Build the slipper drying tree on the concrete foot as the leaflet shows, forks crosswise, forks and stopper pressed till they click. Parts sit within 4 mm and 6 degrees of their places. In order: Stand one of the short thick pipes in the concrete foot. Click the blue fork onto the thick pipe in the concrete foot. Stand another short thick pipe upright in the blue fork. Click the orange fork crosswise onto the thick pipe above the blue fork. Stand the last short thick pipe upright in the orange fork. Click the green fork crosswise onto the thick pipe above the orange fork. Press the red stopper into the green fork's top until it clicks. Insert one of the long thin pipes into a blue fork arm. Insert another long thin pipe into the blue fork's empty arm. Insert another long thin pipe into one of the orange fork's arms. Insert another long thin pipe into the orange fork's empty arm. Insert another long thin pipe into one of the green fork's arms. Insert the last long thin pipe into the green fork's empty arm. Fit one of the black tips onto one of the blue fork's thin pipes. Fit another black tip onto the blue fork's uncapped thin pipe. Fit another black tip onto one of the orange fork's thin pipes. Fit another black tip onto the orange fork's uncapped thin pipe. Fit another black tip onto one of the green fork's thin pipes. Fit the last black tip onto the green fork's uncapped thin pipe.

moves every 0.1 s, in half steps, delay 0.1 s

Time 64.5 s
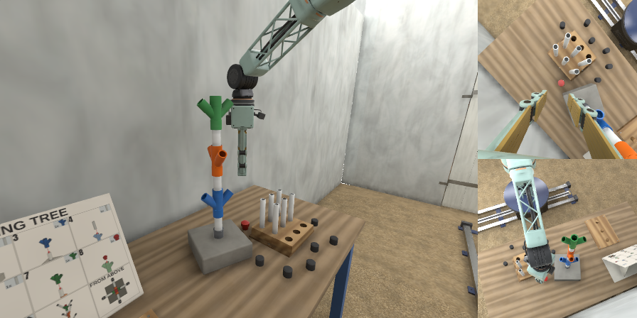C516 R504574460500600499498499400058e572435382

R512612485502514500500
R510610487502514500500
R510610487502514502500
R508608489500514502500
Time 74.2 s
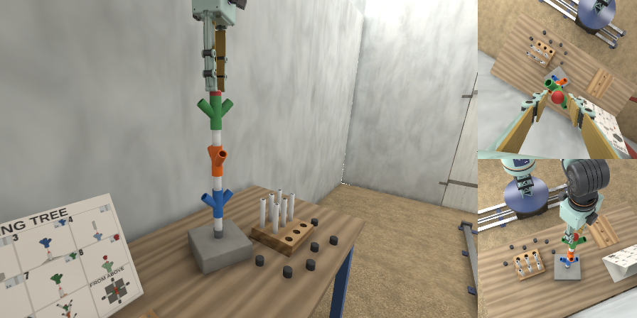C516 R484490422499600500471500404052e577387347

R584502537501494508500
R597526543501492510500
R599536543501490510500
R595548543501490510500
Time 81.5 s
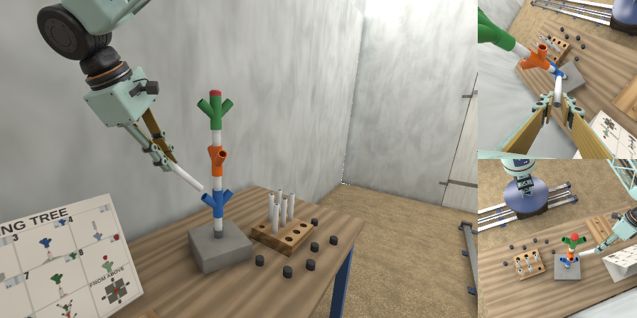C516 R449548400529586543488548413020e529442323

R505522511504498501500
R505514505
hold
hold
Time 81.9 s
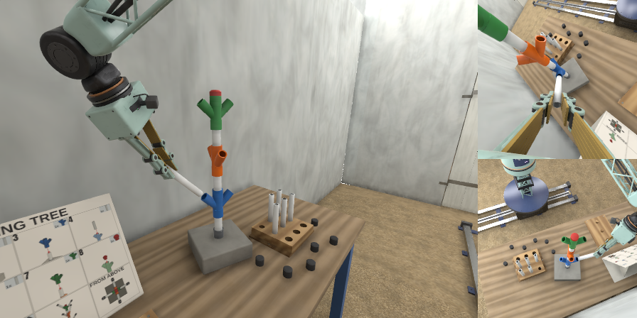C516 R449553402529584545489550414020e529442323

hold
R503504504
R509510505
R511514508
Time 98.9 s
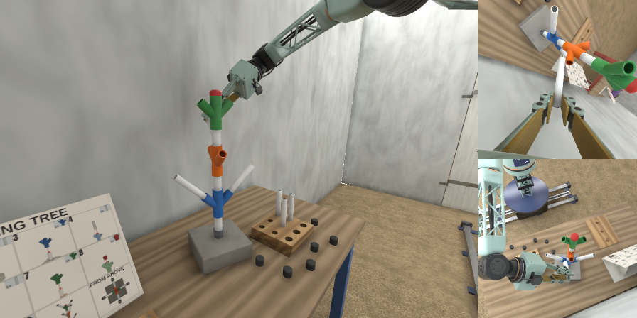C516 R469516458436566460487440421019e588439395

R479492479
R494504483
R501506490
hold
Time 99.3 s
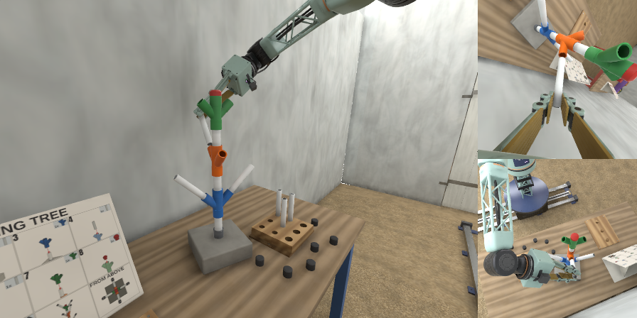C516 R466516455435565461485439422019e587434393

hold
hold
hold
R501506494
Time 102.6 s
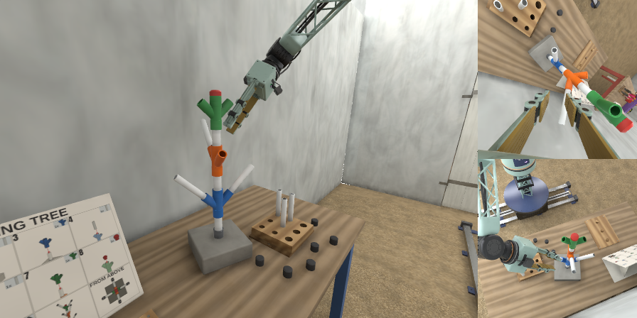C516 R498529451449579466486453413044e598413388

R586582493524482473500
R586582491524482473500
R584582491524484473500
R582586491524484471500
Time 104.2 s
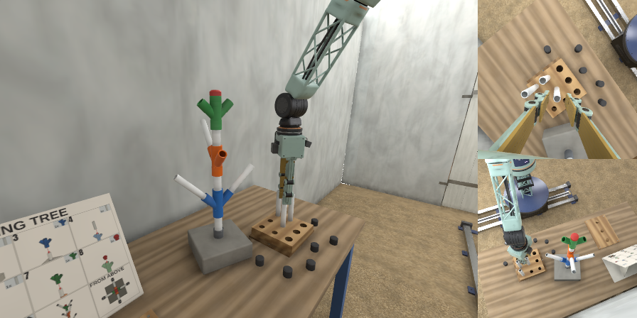C516 R545595446500600499507499400044e588420386

R502526500
R500514500
R500504500
hold
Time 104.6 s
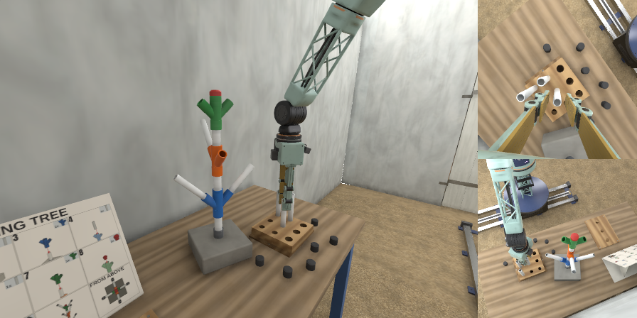C516 R545599446500600500507500400044e587422387

hold
hold
R500500500500500500460
R500500500500500500460
R500500500500500500460
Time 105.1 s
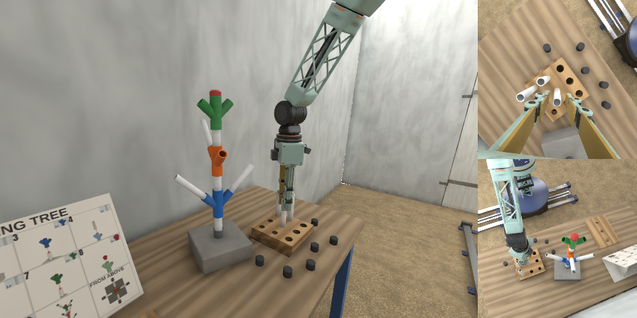C516 R545599446500600500507500400043e587422387

R500500500500500500462
hold
hold
hold
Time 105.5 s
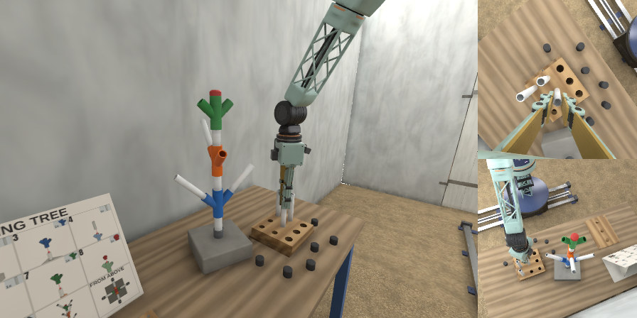C516 R545599446500600500507500400020e587422387

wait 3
R500488500
R500474500
R500452500
R498436498500498500500
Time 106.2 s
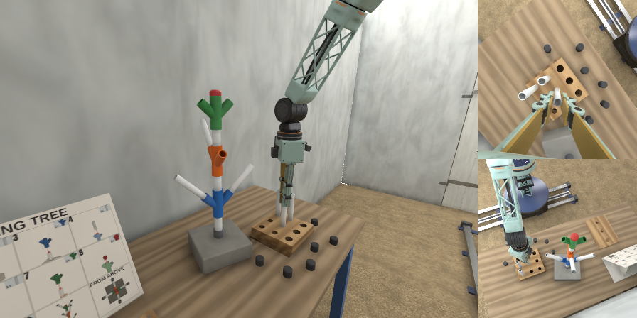C516 R545594446500600500507500400020e589418385

R490420483504496501500
R480410467510494501500
R470406452518492504500
R463408441522488505500
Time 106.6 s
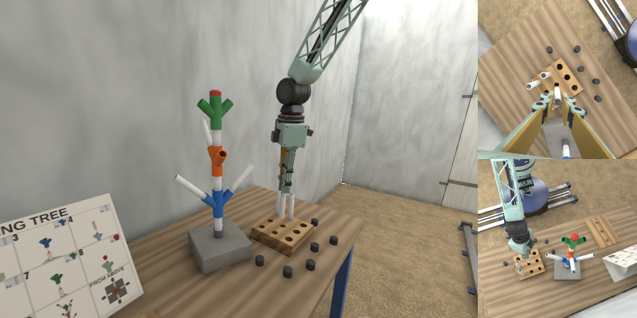C516 R541577441497600508511508401020e590401375

R462412435524486505500
R458414432524486505500
R460422434522488505500
R464428439520490505500
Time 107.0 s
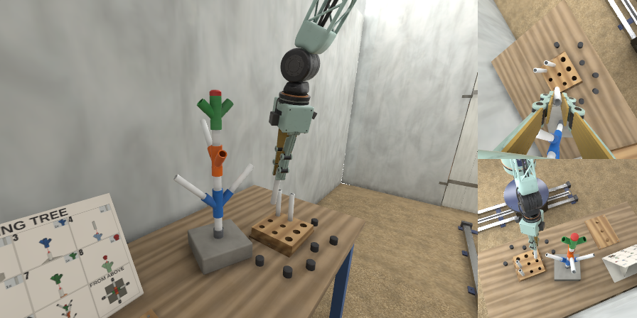C516 R533559427491596525520527406020e589382355

R467440447516492504500
R472448452514492502500
R473452456514492504500
R473454458514492504500
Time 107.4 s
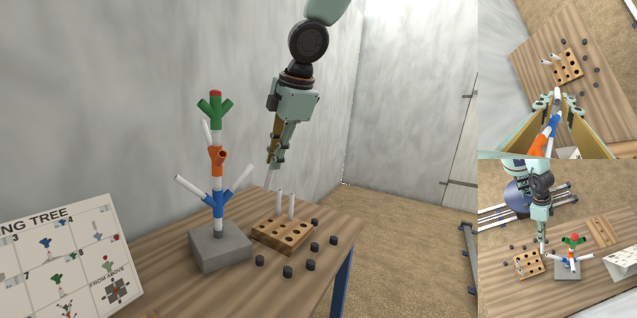C516 R527547417486592536524538411020e590372342

R475456456514492504500
R473458456514492504500
R473456458514494504500
R471452456514492504500
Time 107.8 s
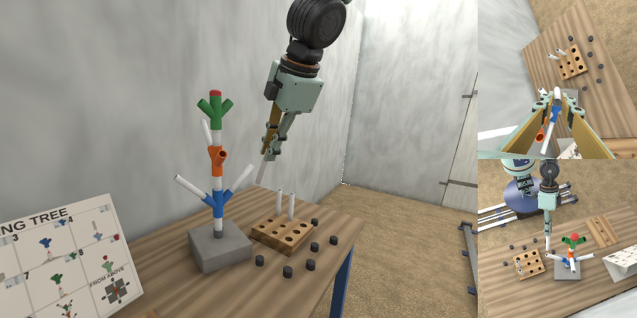C516 R522538408481588544528548416020e590366331

R468450451516492504500
R467446447518490504500
R457438440521490507500
R450432435523488507500
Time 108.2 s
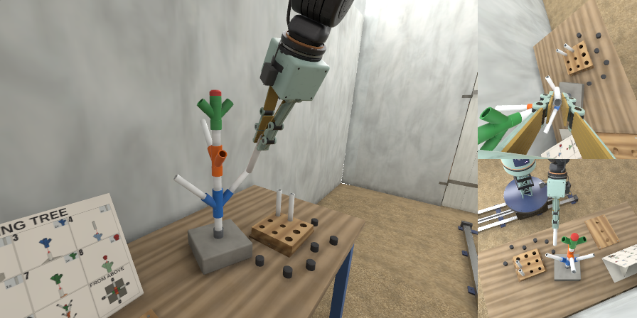C516 R514526397475581553531559425020e591359318

R448434437521490507500
R449444445518490504500
R454468466512494504500
R462486485506496503500
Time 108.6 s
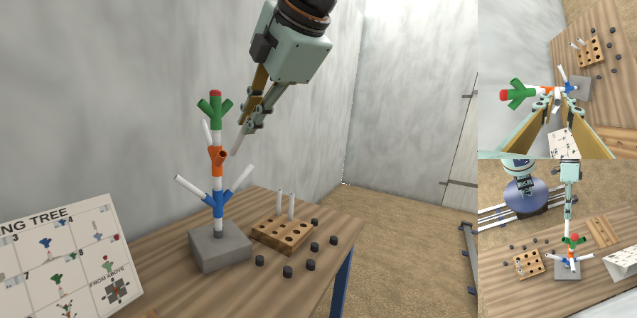C516 R504515386468573561533569435020e590356306

R474502501
R489506507
hold
R500502502
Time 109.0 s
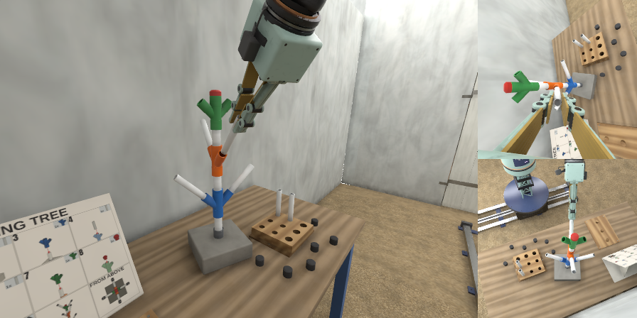C516 R501516387467572561533569436020e589357307

hold
hold
R495504505502500500500
R493508509
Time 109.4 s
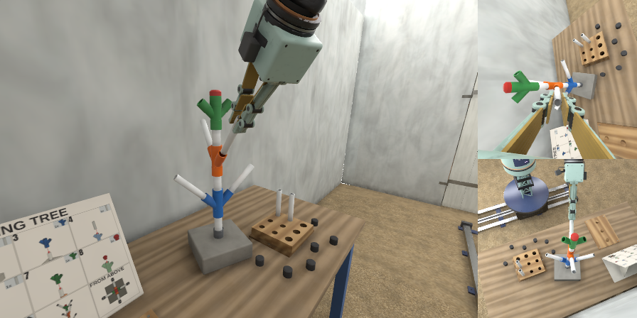C516 R501516387467572561533570436020e588357307

R492514513
R494514511
R494514513
R492518517
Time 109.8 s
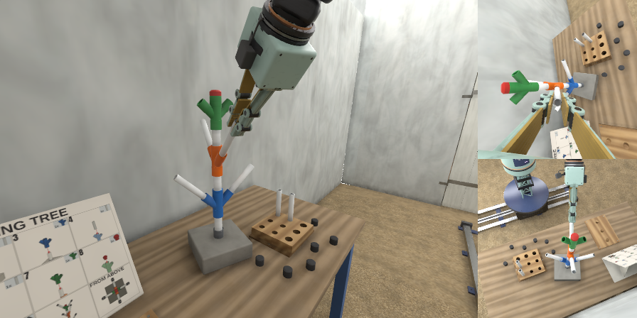C516 R499519389467572562533570437020e585360309

R489522521
R489524521
R490518515
R495510509
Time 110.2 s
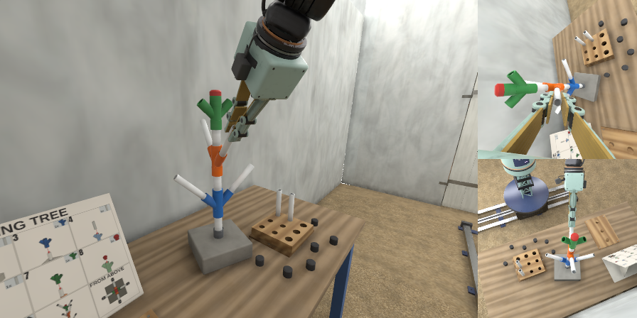C516 R497523393467572562533570437020e582363313

R497504504
hold
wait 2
R498502502500500500524
hold
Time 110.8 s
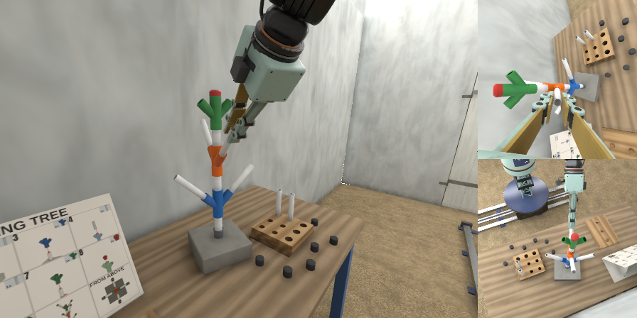C516 R497523394467572562533570437020e582364313

hold
hold
R502500498
hold
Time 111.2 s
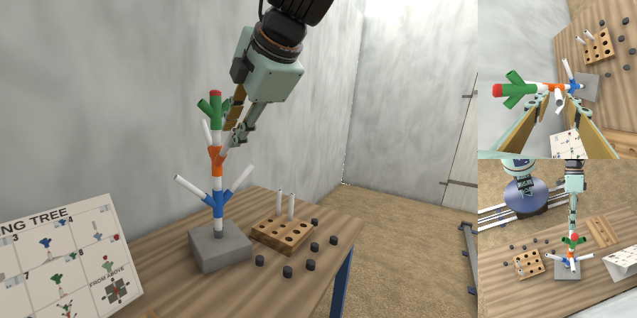C516 R497524394467572562533570437044e581364313

hold
hold
R503492496
R506482489
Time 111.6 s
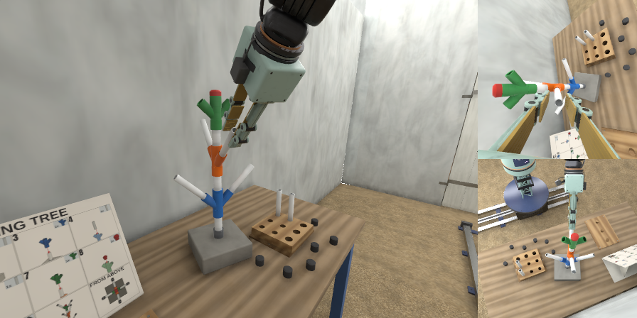C516 R497523394467572562533570437044e582364313

R513466479
R521460479
R534474498501498496500
R548502522499496490500
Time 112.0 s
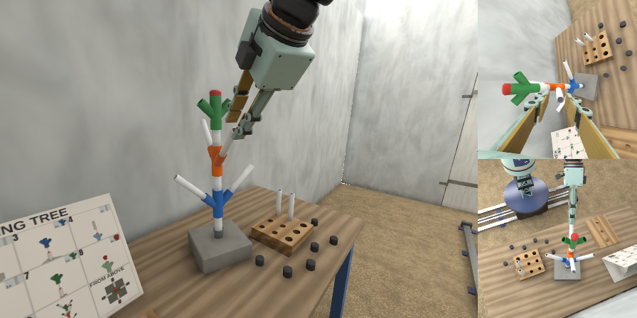C516 R501516390467571562534570437044e588358309

R556532550501492480500
R562546563504488472500
R563558571506484469500
R561564573506484467500
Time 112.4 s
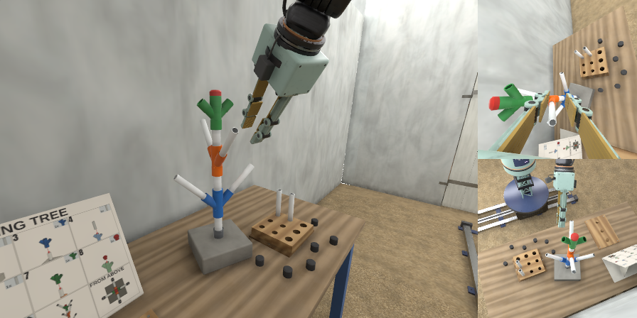C516 R513525402474575561551564442044e588361318

R559564572506486467500
R557564572506486467500
R557566572506486467500
R555568574506486467500
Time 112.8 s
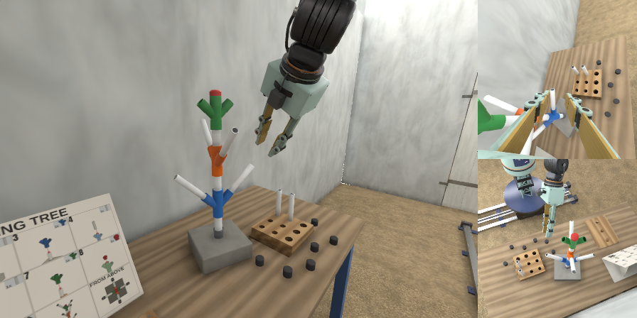C516 R526538417485578561571552452044e585370331

R553568573506486467500
R555568572506486467500
R553568571508484469500
R551570569508484469500
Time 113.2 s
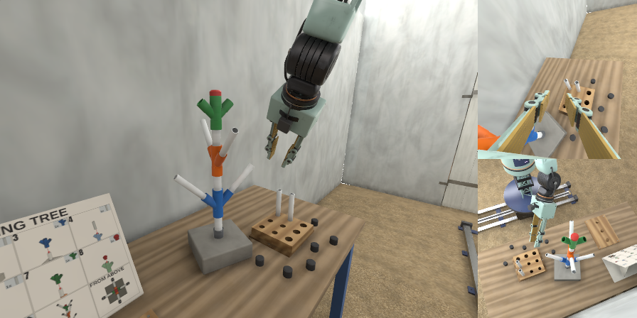C516 R536552432496578563586535462044e581381345

R551570569508486469500
R550572567508486467500
R548576567508484467500
R546580563508484467500
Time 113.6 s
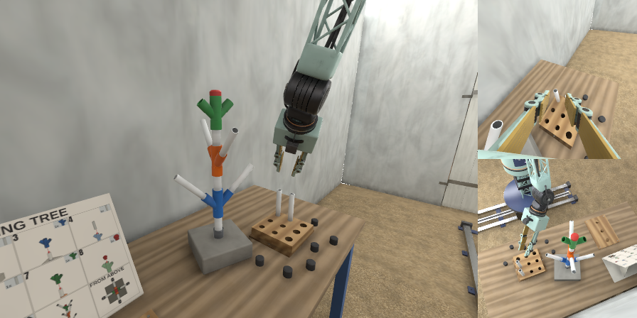C516 R547567446507575566595515473044e576396358

R541582558508486473500
R532580547507490479500
R520576529506494487500
R508570513
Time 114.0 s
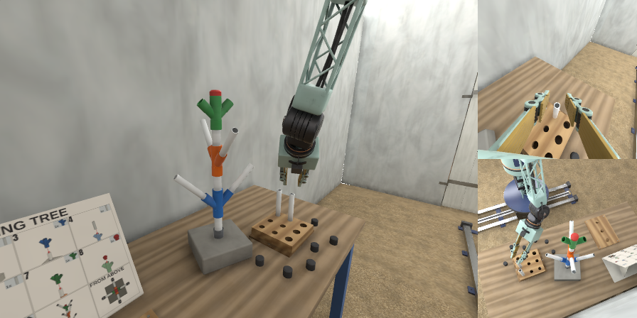C516 R554584456513572568598500481044e572413368

R502564502
R500560498
R498550498
R498536500
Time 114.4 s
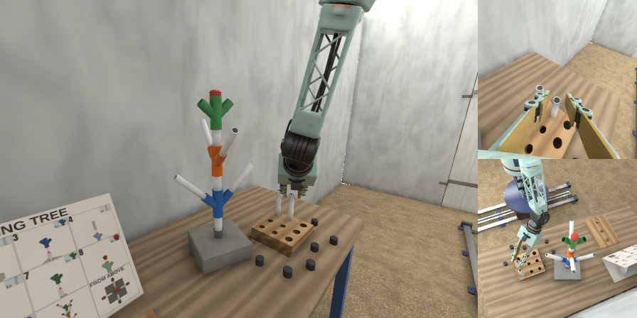C516 R554596456514571570598500481044e568424372

R500524500
R500514500
hold
hold
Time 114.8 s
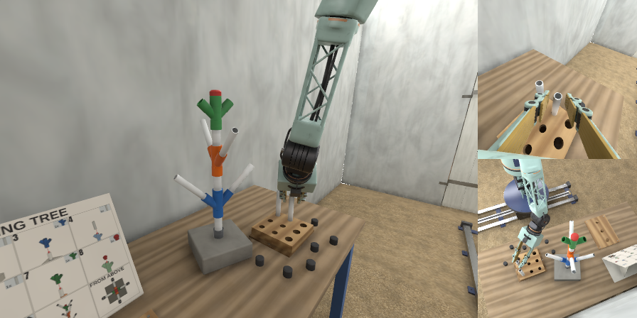C516 R554600456513570570598500481044e567427373

hold
R500500500500500500460
R500500500500500500460
R500500500500500500460
R500500500500500500470
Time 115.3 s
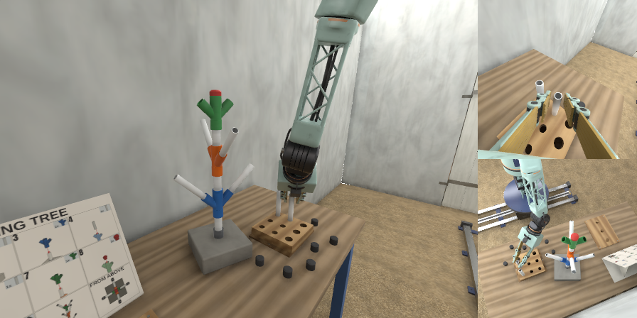C516 R554600456513570570598500481023e567427373

hold
hold
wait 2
R500488500
R500474500
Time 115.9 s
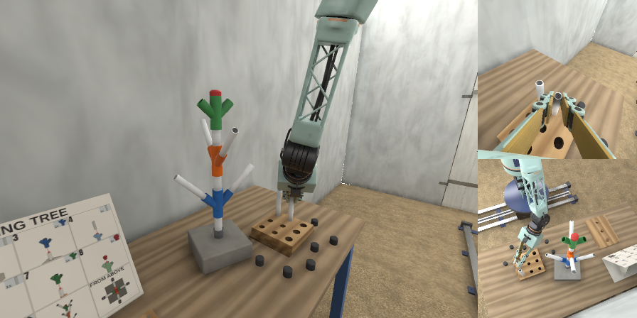C516 R554600456513570570598500481020e568427373

R500452500
R498434500
R493416495498500498500
R483402490501500496500
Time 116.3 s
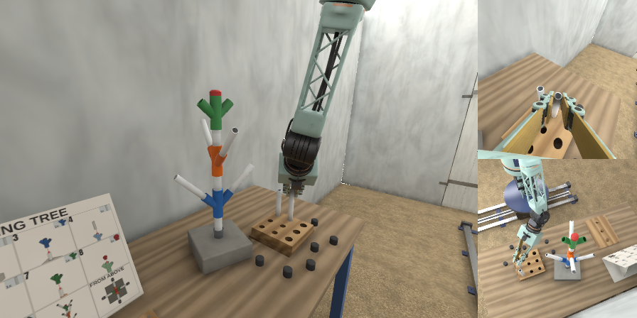C516 R554589456513570570598500482020e571416369

R474394484503500492500
R466390481506500489500
R461390477506500485500
R457392476506500485500
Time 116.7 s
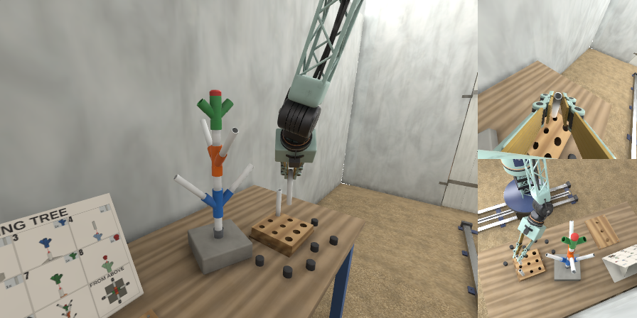C516 R549567453515568571599496483020e572400357

R453392474506500485500
R451394473506498485500
R451394471508498485500
R449396471508498487500
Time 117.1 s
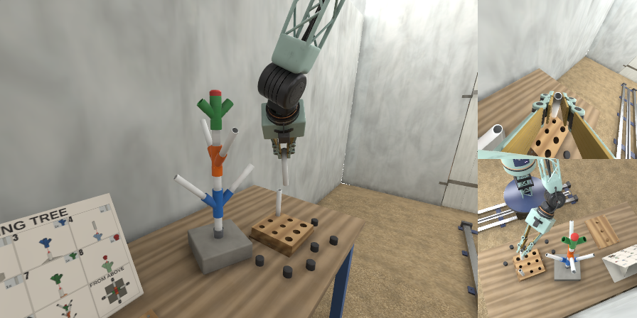C516 R539545448520564574598487485020e572390345

R449396471508498487500
R447396471508498485500
R448398469508500485500
R446398469508500485500
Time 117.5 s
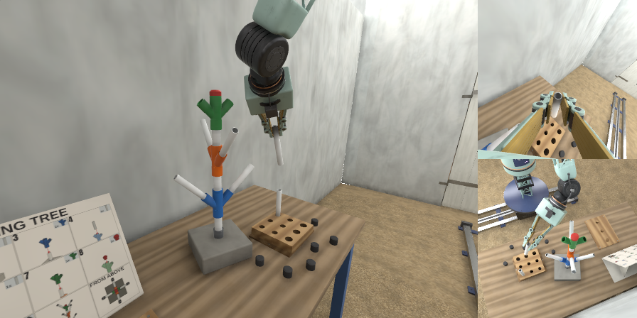C516 R529524441524559577597478486020e571382333

R446400469508498485500
R444400468508498485500
R442402468510498487500
R440402468508498487500
